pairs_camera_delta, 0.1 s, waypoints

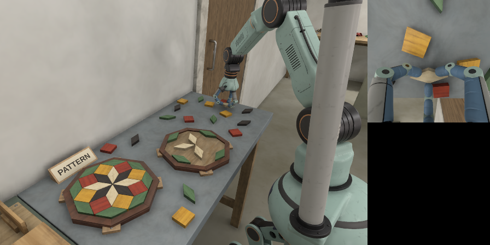R 216 -90 1192, -4 87 50, -49 -45 74, 32, tips 0 -24 132, 21 10 132, -22 12 133. Base. Camera 525, 3 -87 -49

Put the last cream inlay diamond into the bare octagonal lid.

position x=-4 y=-6 z=-14 rotation rx=-0.1 ry=-0.5 rz=-0.6 grip=-14 thumb thumb_x=+0 thumb_y=+1 thumb_z=-1 index index_x=-4 index_y=+0 index_z=-2 middle middle_x=+5 middle_y=-3 middle_z=-3 | base forward=+0 left=+0 turn_left=+0.0
